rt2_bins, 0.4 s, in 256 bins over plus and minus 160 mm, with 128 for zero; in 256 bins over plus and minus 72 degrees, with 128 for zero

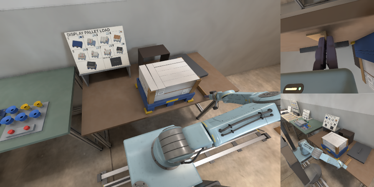R 353 -533 25, 62 2 -79, -2 100 0, 3. Base. Camera 11 163 771, 57 -17 -80, -29 -96 0

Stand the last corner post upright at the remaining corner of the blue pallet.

0 128 128 144 128 128 128 255 128 128 128
